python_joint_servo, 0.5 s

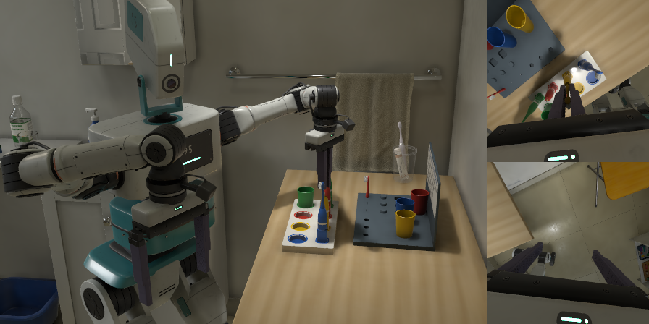R joints 126 49 -110 77 -69 103 -154, 497 -353 250, 0 0 -100, 0 -100 0, 128. L joints 116 80 -95 123 -75 105 -134, 337 353 164, 0 0 -100, 2 -100 0, 11. Torso joints 285. Base. Camera 1215 -938 816, -64 69 -35, 74 67 -4
right.servo_j([2.204, 0.859, -1.917, 1.344, -1.210, 1.804, -2.685])
right.gripper.move(0.128)
left.servo_j([2.030, 1.388, -1.665, 2.139, -1.301, 1.829, -2.344])
left.gripper.move(0.011)
torso.move(0.285)
base.move(0.000, 0.000, 0.000)

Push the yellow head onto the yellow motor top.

left.servo_j([2.020, 1.396, -1.670, 2.143, -1.314, 1.818, -2.351])
left.gripper.move(0.000)
